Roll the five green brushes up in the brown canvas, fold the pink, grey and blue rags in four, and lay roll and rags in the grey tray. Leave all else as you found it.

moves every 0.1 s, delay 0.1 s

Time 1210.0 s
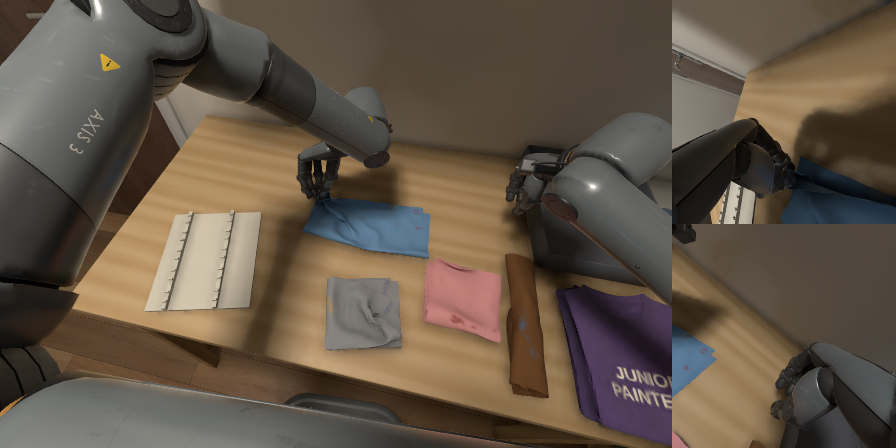C555 R587613340498600491522509597016t517531624i525563625m506563625r486563621e623583240 L492634366490591460577482439000t517462624i524449625m506452625r487452621e462531319 E508555

L498499501501488504500e511507500
L498499501501488505500
L498498501501488505500
L499500502501488505500
L499501503501488505500
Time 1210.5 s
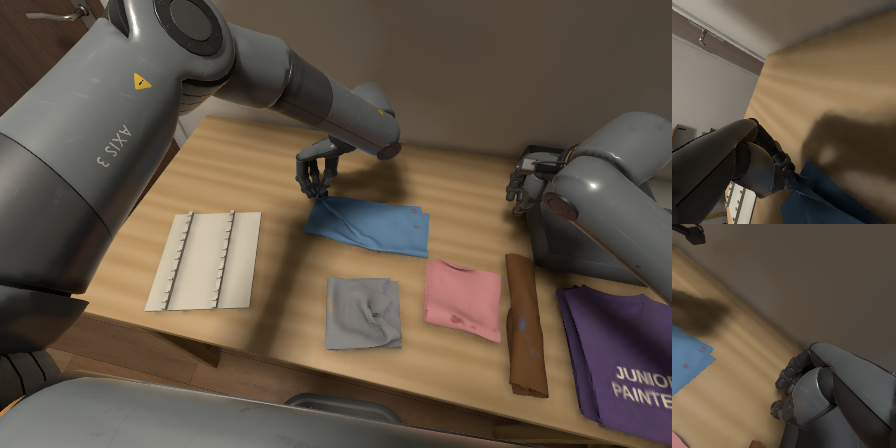C555 R587612340498600491522509597016t517531624i525563625m506563625r486563621e623583240 L491634367491591460590491458000t517462624i524449625m506452625r487452621e467536319 E508555

L500502503501488505500
L499502502501488505500
L499501502501488505500
L499501503502487505500
L500501503502487506500
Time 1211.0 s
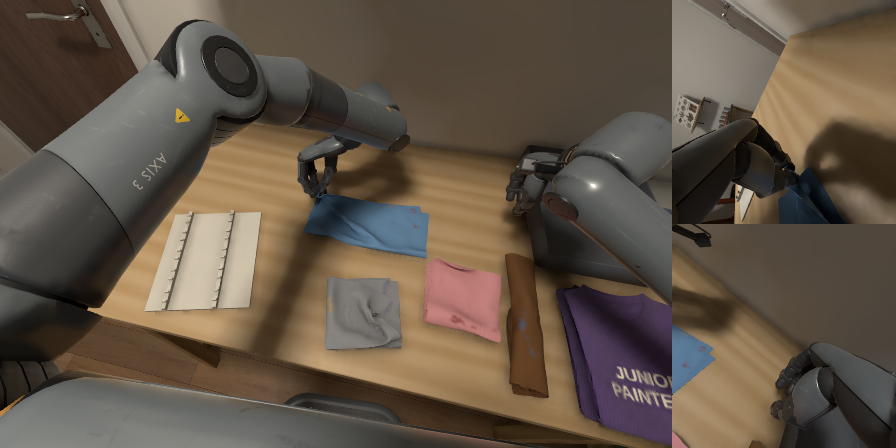C555 R587612340498600491522509597016t517531624i525563625m506563625r486563621e623583240 L490635369491591460598501481000t517462624i524449625m506453625r487452621e473545318 E508555

L499502503501488506500
L499502503501488505500
L499501503501489505500
L499501501500493503500
hold
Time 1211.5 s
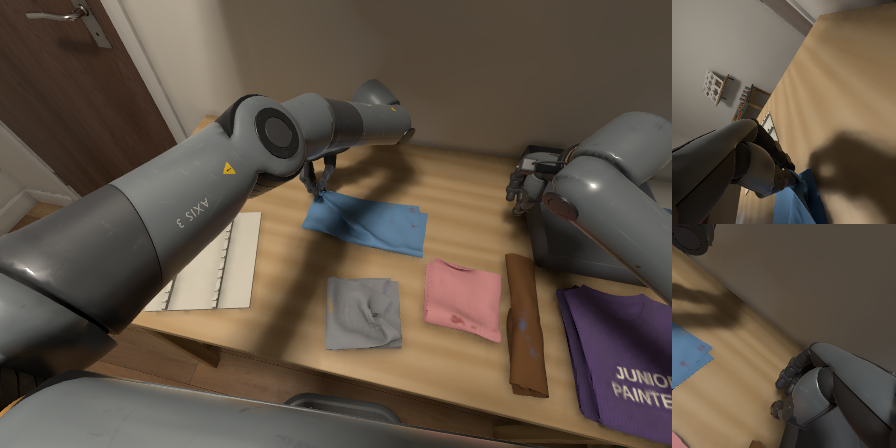C555 R587613340498600491522509597016t517531624i525563625m506563625r486563621e623583240 L490635370491591460599510501000t517462624i524449625m506453624r487452621e481561313 E508555

hold
hold
hold
hold
L500502500501501500500
L501505500502503499500
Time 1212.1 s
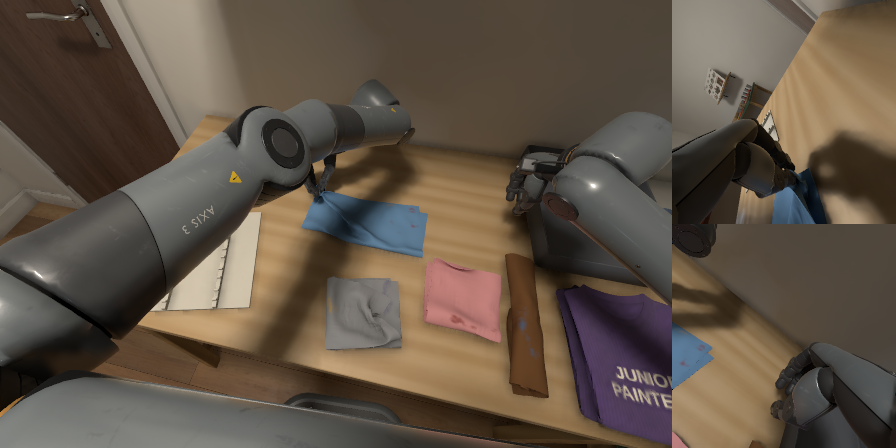C555 R587613340498600491522509597016t517531624i525563625m506563625r486563621e623583240 L490636370491591460599510500000t517462624i524449625m506453624r487452621e481560314 E508555

L501505499501504498500
L500505499501503498500
L500506500501503498500
L501505500501503498500
L501503499
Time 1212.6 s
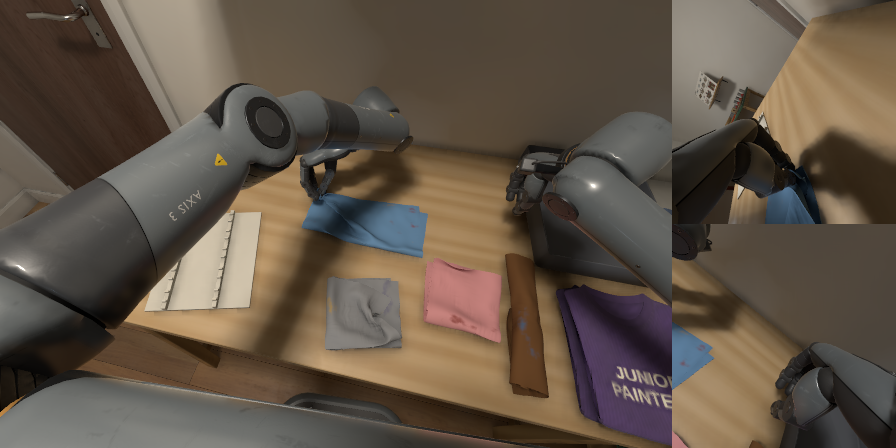C555 R587613340498600491522509597016t517531624i525563625m506563625r486563621e623583240 L490639370492592463600507494000t517462624i524449625m506453624r487452621e477556316 E508555

hold
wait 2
Lt501486495i499508497m500502499r500498500
L499500501t500496498i500496501m500493500r499493500
Lt500508499i501488500m500485500r498483500
Lt499513500i501488499m500482500r498482500
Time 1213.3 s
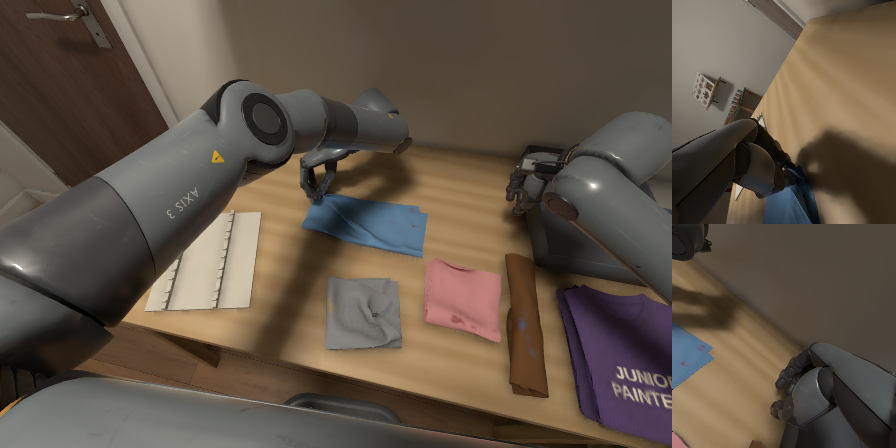C555 R587613340498600491522509597016t517531624i525563625m506563625r486563621e623583240 L490639370492593463600506494000t517462623i524445626m506446624r487445621e477556316 E508555

Lt499514500i501485499m500485500
Lt500508500i501491499m500492500
Lr500498500
hold
hold
hold
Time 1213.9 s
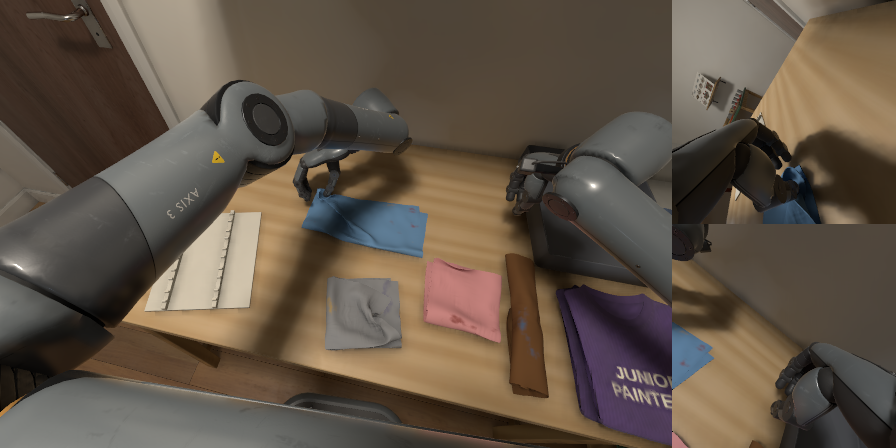C555 R587613340498600491522509597016t517531624i525563625m506563625r486563621e623583240 L490639370492593463600506494027t517475623i525432624m506432624r486432621e477556316 E508555

hold
hold
L499500501
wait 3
L500499501501501500500
L499499502
L499498502500501499500
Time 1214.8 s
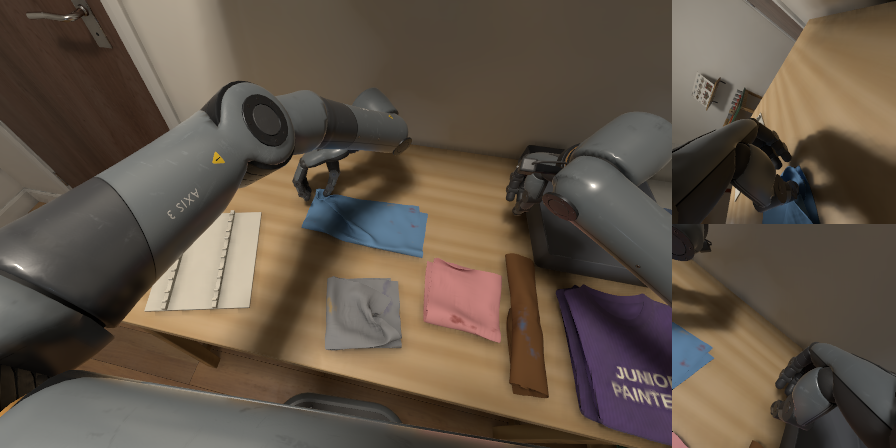C555 R587613340498600491522509597016t517531624i525563625m506563625r486563621e623583240 L490639371492593464600506493027t517475623i525432624m506432624r486432621e477555316 E508555

L499498502500501499500
L499498502
L500498502501501500500
L500498503
L499498503500501499500
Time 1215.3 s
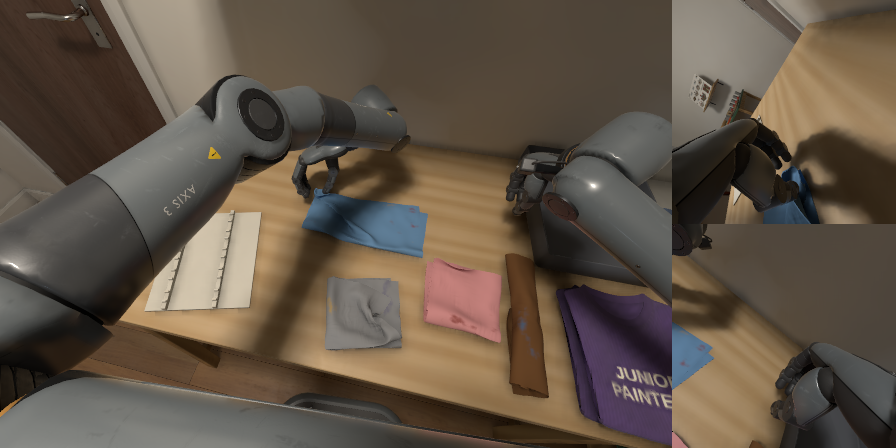C555 R587613340498600491522509597016t517531624i525563625m506563625r486563621e623583240 L490638372492593465599505492027t517475623i525432624m506432624r486432621e477554316 E508555

L499499501500501499500
hold
hold
hold
L498489503503506498500
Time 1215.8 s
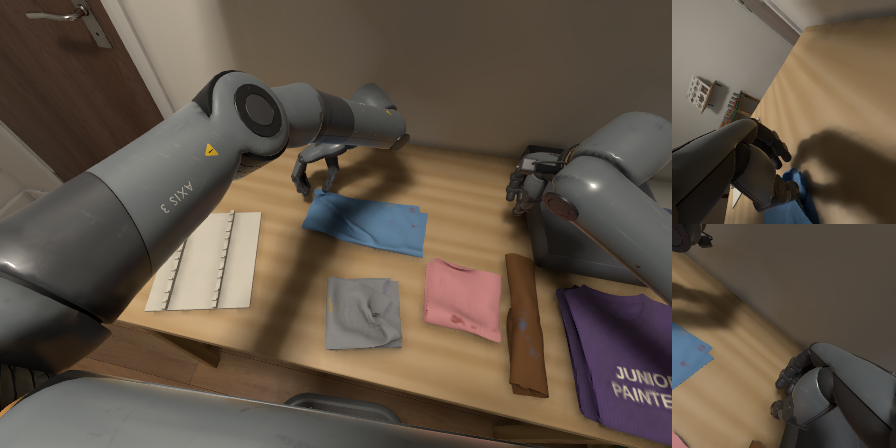C555 R587613340498600491522509597016t517531624i525563625m506563625r486563621e623583240 L489638372492593465599505491027t517475623i525432624m506432624r486432621e476554317 E508555

L495478505505512495500
L493472504506514494500
L494475502506514494500
L494481500505515495500
L494489497504516497500
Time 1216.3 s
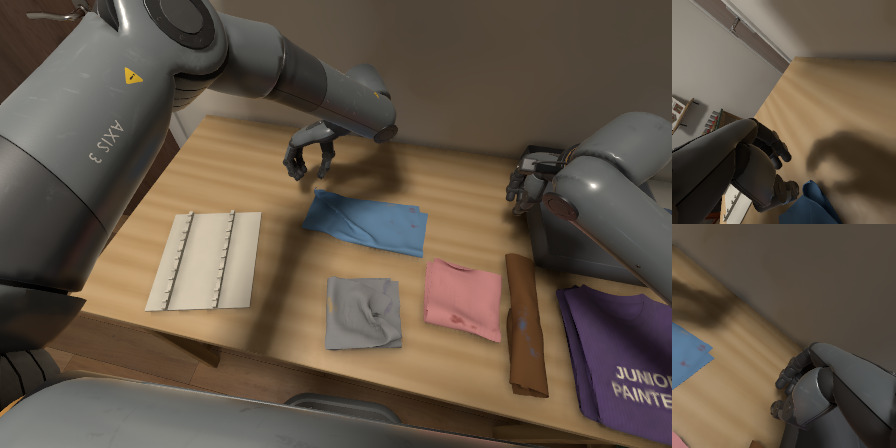C555 R587612340498600491522509597016t517531624i525563625m506563625r486563621e623583240 L487626375494597477594497465027t517475623i525432624m506432624r486432621e462530319 E508555

L493493496503516497500
L493493496503516497500
L493493495504516497500e477481495
L493493495504516497500e472487496
L493492496504516497500e472488495
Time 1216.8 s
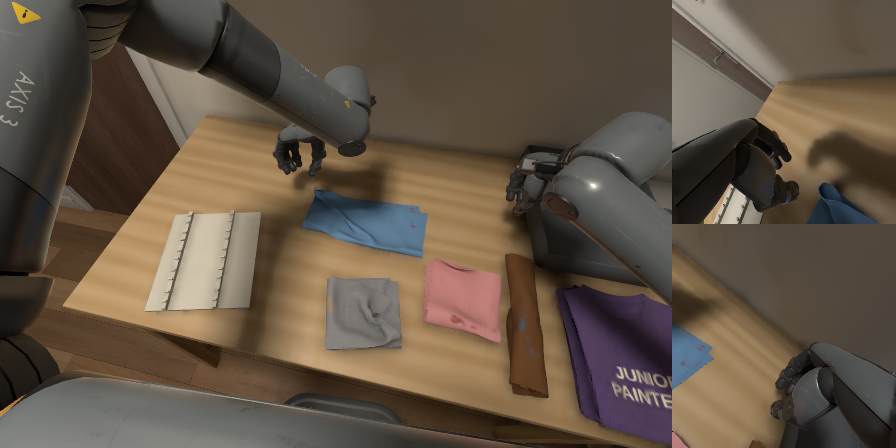C555 R587613340498600491522509597016t517531624i525563625m506563625r486563621e623583240 L483622372494599485578496438027t517475623i525432624m506432624r486432621e449519317 E508555

L493492497504515497500e471491494
L492493496504515497500e467496494
L492493496504516497500e464500493
L493493496504516497500e464501492
L492493496504516497500e467500490
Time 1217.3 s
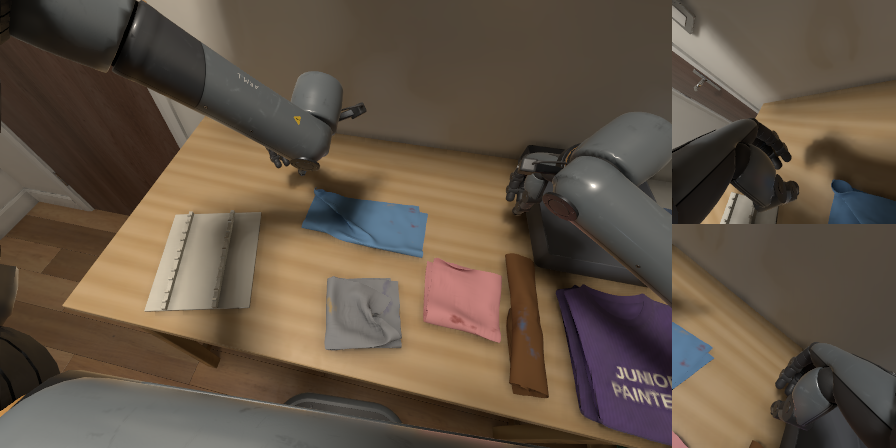C555 R587613340498600491522509597016t517531624i525563625m506563625r486563621e623583240 L479618370496600495556498417027t517475623i525432624m506432624r486432621e432517313 E508555

L493493496504516496500e467501488
L493493496503515497500e467506488
L496495498502509498500
L498499499
hold
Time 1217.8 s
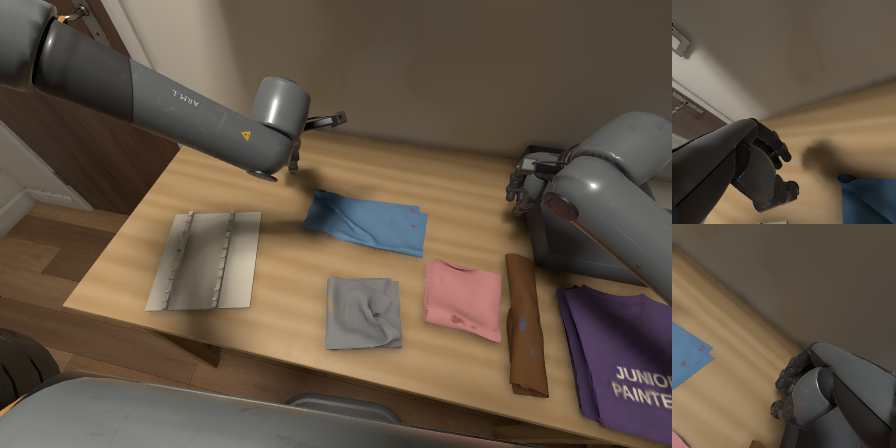C555 R587612340498600491522509597016t517531624i525563625m506563625r486563621e623583240 L477615369500600500537500407027t517475623i525432624m506432624r486432621e419518308 E508555

hold
hold
L500500500e490515501
Le481529501
Le480533500
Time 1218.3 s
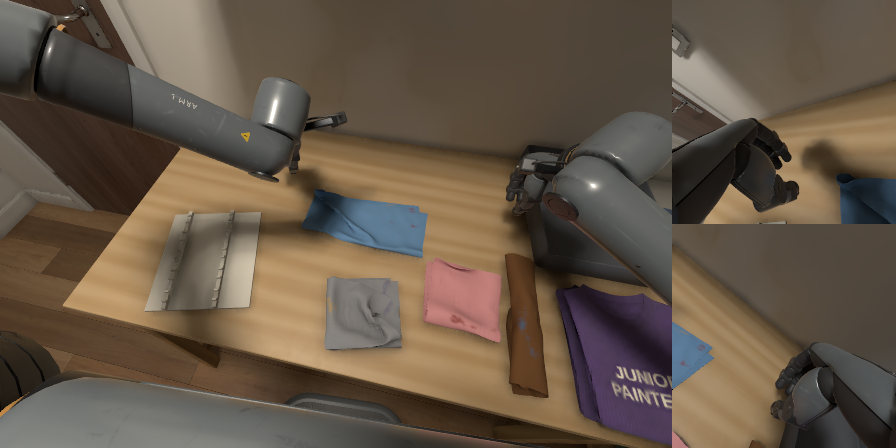C555 R587612340498600492522509597016t517531624i525563625m506563625r486563621e623583240 L477615369500600500537500407027t517475623i525432624m506432624r486432621e415524309 E508555

Le482534499
Le484534498
Le486533497
Le490535497
Le491536497
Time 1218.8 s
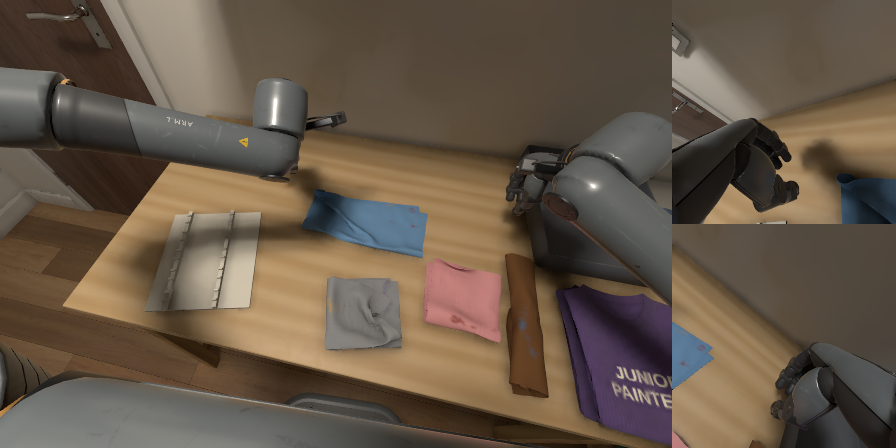C555 R587612340498600491522509597016t517531624i525563625m506563625r486563621e623583240 L477615369500600500537500407027t517475623i525432624m506432624r486432621e407542308 E508555

Le493537494
Le496535495
Le498537494
L500500500e501539493
Le502540491
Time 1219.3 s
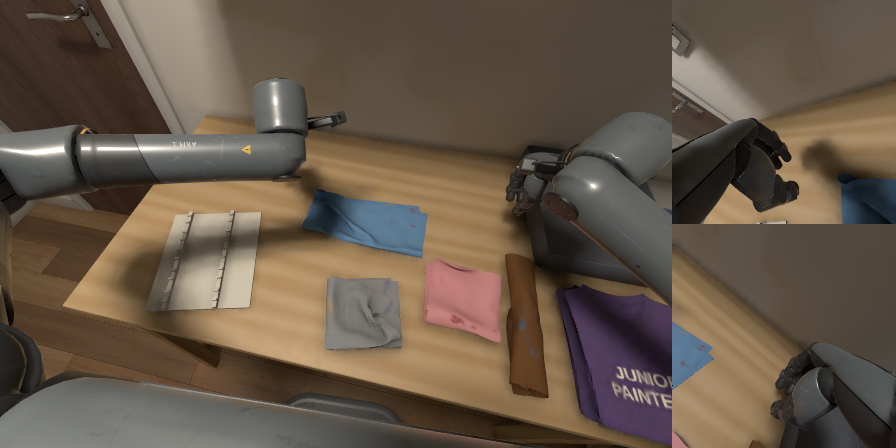C555 R587613340498600491522509597016t517531624i525563625m506563625r486563621e623583240 L477615369500600500537500407027t517475623i525432624m506432624r486432621e405563304 E508555

L499500500500499499500e506540491
Le510542490
L500500500500500500500e514542489
Le517540488
L500501499e521539487
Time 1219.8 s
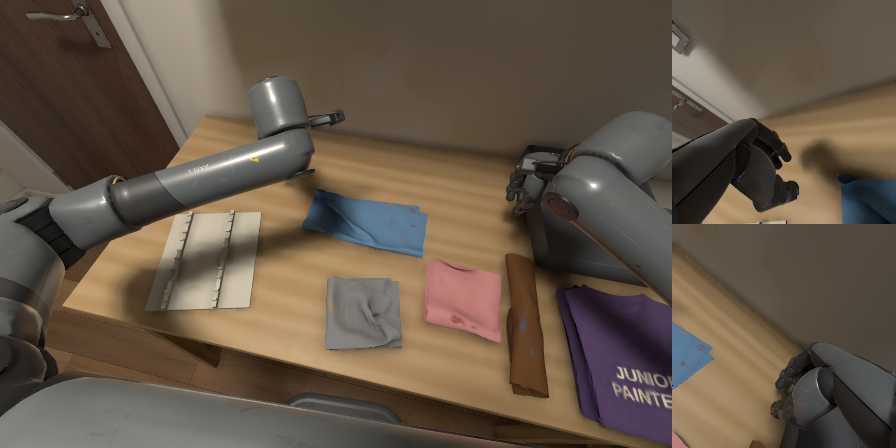C555 R587612340498600491522509597016t517531624i525563625m506563625r486563621e623583240 L477615369501600500537500407027t517475623i525432624m506432624r486432621e411586298 E508555

L500501499e517529489
Le508512495
L500500500
hold
hold
R501500496500495500500t500499500i500501500m500501500r500502500 L501501499500507500500t500503500i500497500m500497500r500496500
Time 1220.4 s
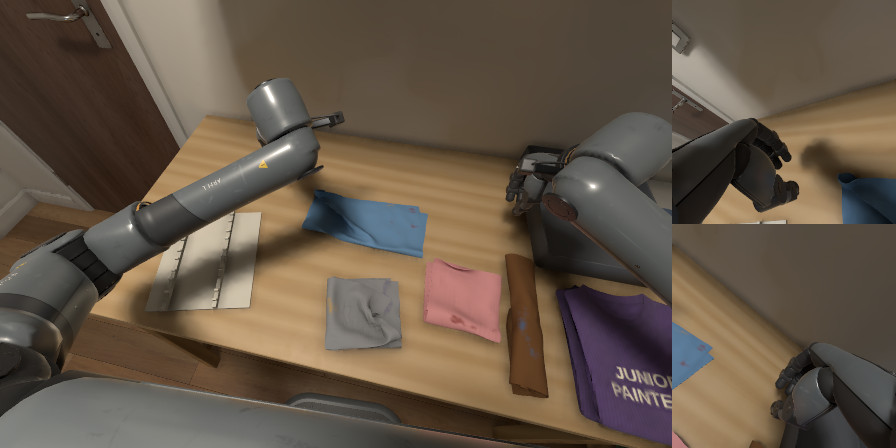C555 R587613340498600491522509597016t517531624i525563625m506563625r486563621e623583240 L477616369500600500537500407027t517475623i525432624m506432624r486432621e415594295 E508555

R502501492501491500500t500493500i501507500m500507500r499507500 L502502498500514500500t500509500i501492500m500491500r499491500
R502500490502489500500t500487500i501512500m500512500r499512500 L502502497501516500500t500511500i501489500m500489500r499489500
R501500490501489500500t500483500i502516500m500513500r499512500 L503501497501516500500
R502500491501489500500t500484500i501515500m500514500r499515500 L502502497500516500500
R502501492501489500500m500511500r499511500 L503502498500516500500
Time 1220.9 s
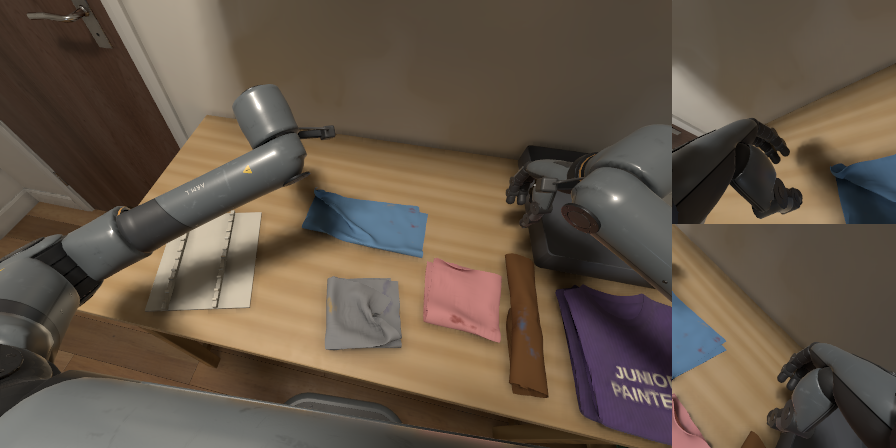C555 R588613335499600493503507600048t517514624i527580625m506578625r485578621e625580232 L478617368500600500509500400049t517486623i527420624m506420624r485421621e409592292 E508555

R502501491501489500500 L503502498501517500500r500499500
R502501491501489500500 L503503497500517499500
R502500491501489500500 L502502497500516499500
R502500491501489500500 L502502498501516500500
R502501491501489500500 L502502498501516500500
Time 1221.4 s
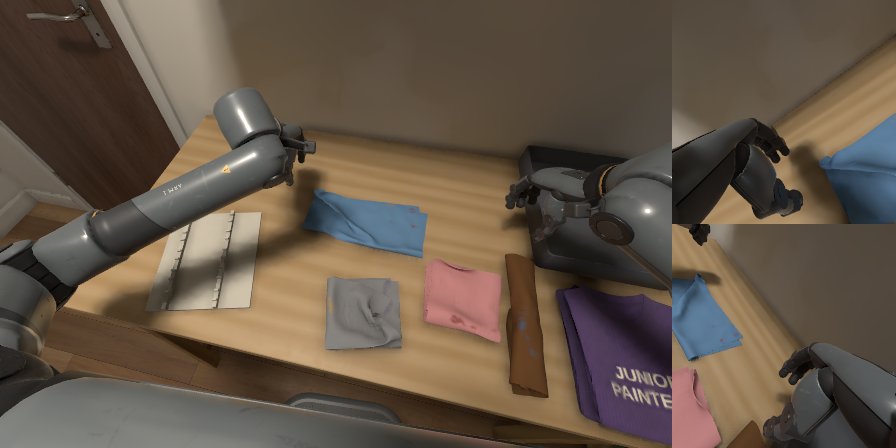C555 R589613330500600496481504598060t517509624i527584625m506585625r484585621e626577225 L480618366500600501477501403050t517486623i527420624m506420624r484420621e403590288 E508555

R502501491501489500500 L503502497500516500500
R502501491501489500500 L503502497500516500500
R502501491501489500500 L502502498500516500500e491490499
R502501491501489500500 L502502498500516500500
R502500491501489501500 L503502497501516499500
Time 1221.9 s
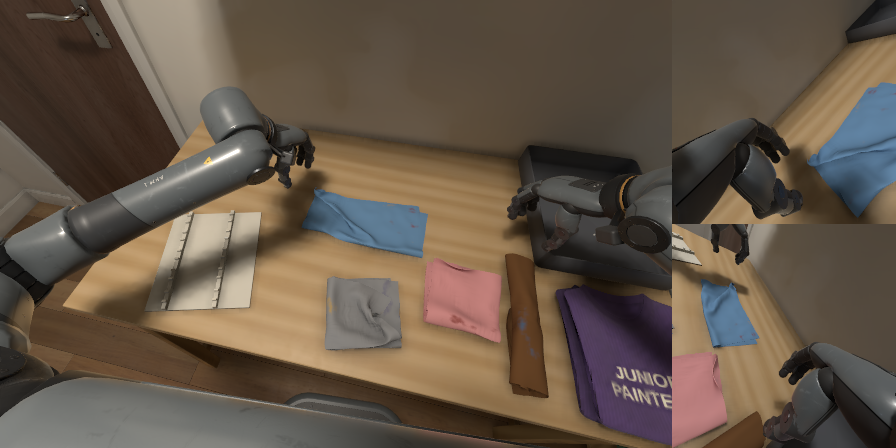C555 R590614325501600498460502592060t517509624i527584625m506585625r484585621e627574219 L481619365500600501448501414050t517486623i527420624m506420624r484420621e399585288 E508555

R502500491501489501500 L503503497501516499500
R502501491501489500500 L502503497500516500500
R501502489501488500500 L504504497500516500500
R501502487500488500500 L505507497500517499500
R500502487499488500500 L505508496500517500500
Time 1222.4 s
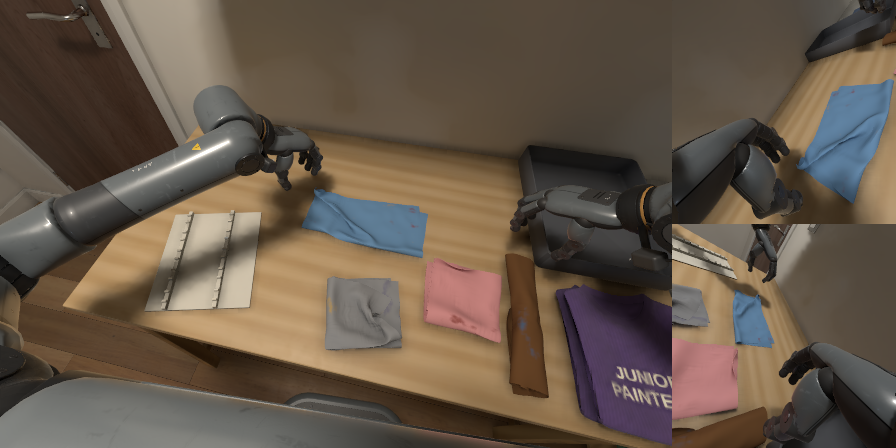C555 R591614319500600501441500581060t517509624i527584625m506585625r484585621e626573214 L483622363502600501424502435050t517486623i527420624m506420624r484420621e398582288 E508555

R500502486499487500500 L505508496500517500500
R501502486500487500500 L505508496500517499500
R500503486499488500500 L505509496500517499500
R500502487499488500500 L505508496500517500500
R500502487500487500500 L505508496500517500500
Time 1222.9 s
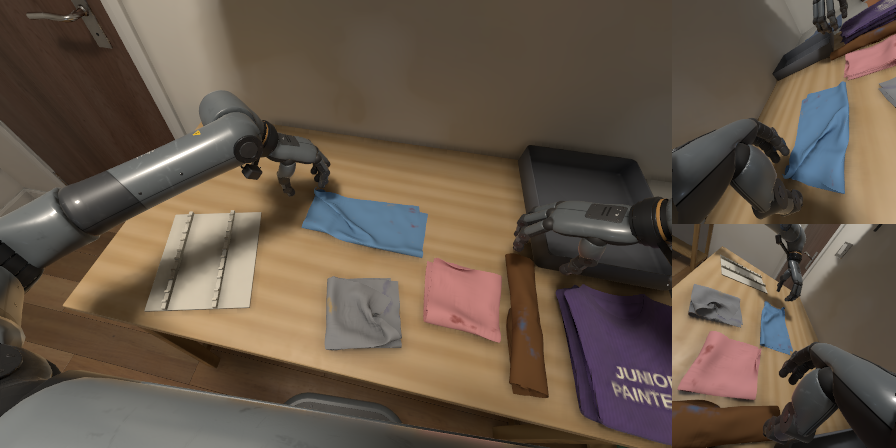C555 R591616312500600500423500564060t517509624i527584625m506585625r484585621e625574211 L486627361502600500407502463050t517486623i527420624m506420624r484420621e399581291 E508555

R500503486500487500500 L505508496500517499500
R500502486499488500500 L505508496500517499500
R500502486499488500500 L505508495500516500500
R500502486500487499500 L505509495501517500500
R500502487500487499500 L505508496501517500500
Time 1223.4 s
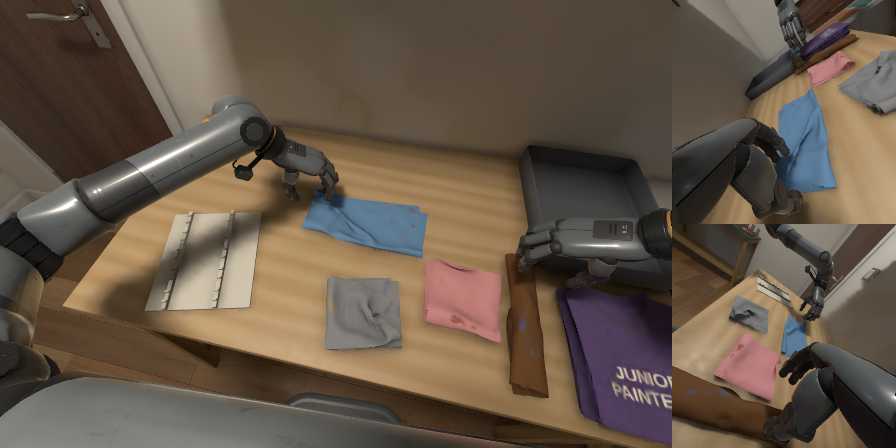C555 R591617304501600501410500543060t517509624i527584625m506585625r484585621e624574209 L489631358503600500400503495050t517486623i527420624m506420624r484420621e404582295 E508555

R500502487499488500500 L505508496500516500500
R500502486499488500500 L505508496500517499500
R500502487499488500500 L505508496500516499500
R500501492499493500500 L503505498500510500500
R501501498500498500500
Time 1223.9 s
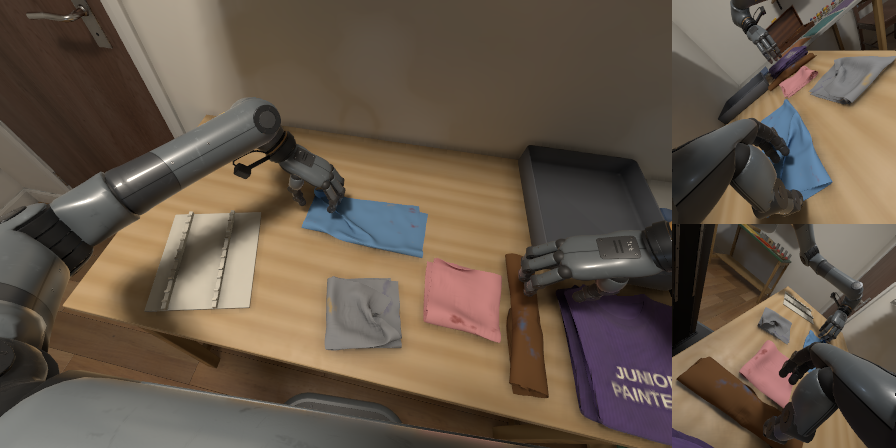C555 R591618298501600500403501523060t517509624i527584625m506585625r484585621e624574208 L491635357504600499403504523050t517486623i527420624m506420624r484420621e410584299 E508555

R500500500
hold
hold
hold
L498505500
L497509500
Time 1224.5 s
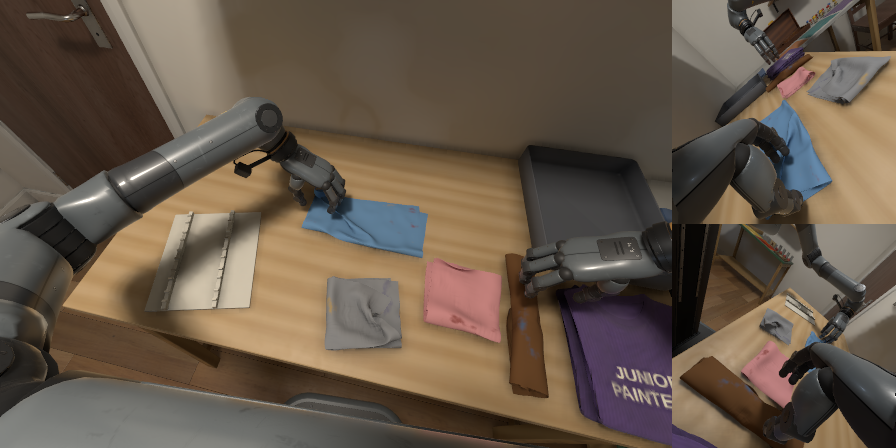C555 R591618298500600500403500523060t517509624i527584625m506585625r484585621e624574208 L491636357504600499403504523050t517486623i527420624m506420624r484420621e410584299 E508555

L498511500
L498510501
L499506501
hold
hold
